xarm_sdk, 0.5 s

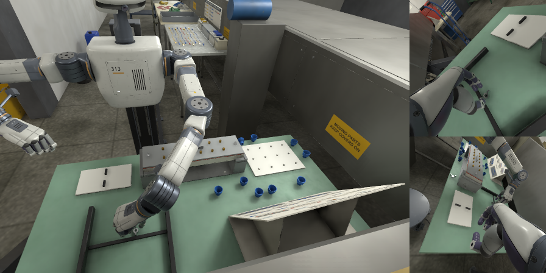R 395 -295 174, 0 0 -100, 34 94 0, 10, tips 18 29 106, 18 65 108, 7 44 74, -10 40 66, -22 39 59. L 652 -17 48, 0 0 -100, 17 98 0, 26, tips 15 -27 124, 23 -68 126, 6 -67 125, -10 -41 66, -21 -39 60. Base. Camera 990 97 690, -73 21 -65, 24 97 5
right.set_servo_cartesian([395.3, -294.9, 173.7, -179.8, 0.2, 160.0])
right.set_gripper_position(88)
right.move_thumb(17.5, 29.3, 106.1)
right.move_index(17.6, 64.6, 107.7)
right.move_middle(6.5, 43.9, 74.0)
right.move_ring(-10.2, 40.0, 66.2)
right.move_little(-21.8, 38.9, 59.4)
left.set_servo_cartesian([652.3, -17.1, 48.2, 179.8, 0.1, 170.0])
left.set_gripper_position(228)
left.move_thumb(14.7, -26.7, 124.1)
left.move_index(23.4, -67.5, 125.8)
left.move_middle(6.3, -67.3, 125.1)
left.move_ring(-9.7, -40.5, 66.4)
left.move_little(-21.5, -39.0, 59.8)
base.move(0.0, 0.0, 0.0)

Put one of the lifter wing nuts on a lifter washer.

right.set_servo_cartesian([395.3, -295.0, 173.6, -179.8, 0.2, 160.0])
right.set_gripper_position(87)
right.move_index(17.9, 64.5, 108.0)
right.move_middle(6.5, 43.2, 73.3)
right.move_ring(-10.2, 40.0, 65.9)
right.move_little(-21.2, 39.3, 59.1)
left.set_servo_cartesian([653.1, -17.2, 16.1, 179.9, 0.0, 169.1])
left.set_gripper_position(231)
left.move_thumb(14.8, -26.4, 124.1)
left.move_index(23.4, -67.2, 125.3)
left.move_middle(6.3, -67.5, 125.2)
left.move_ring(-9.8, -40.5, 66.5)
left.move_little(-21.7, -38.8, 59.4)
